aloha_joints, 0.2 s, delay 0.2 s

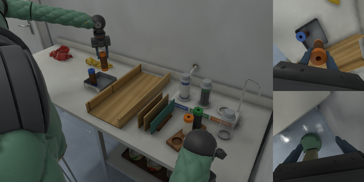R joints -10 28 -8 133 28 -115 26, 455 -293 132, 0 0 -100, 0 -100 0, 110. L joints 46 81 -66 105 -101 73 92, 620 612 212, 0 0 -100, 92 -38 0, 44. Torso joints 943. Base. Camera 113 -533 804, 44 69 -58, 82 -57 -6
[0.807, 1.417, -1.144, 1.835, -1.767, 1.281, 1.601, 0.40, -0.171, 0.480, -0.141, 2.314, 0.489, -2.001, 0.461, 1.00, 0.943, 0.000, 0.000, 0.000]

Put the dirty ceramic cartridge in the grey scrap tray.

[0.775, 1.356, -1.227, 1.755, -1.821, 1.172, 1.599, 0.31, -0.172, 0.480, -0.141, 2.314, 0.489, -2.001, 0.461, 1.00, 0.943, 0.000, 0.000, 0.000]
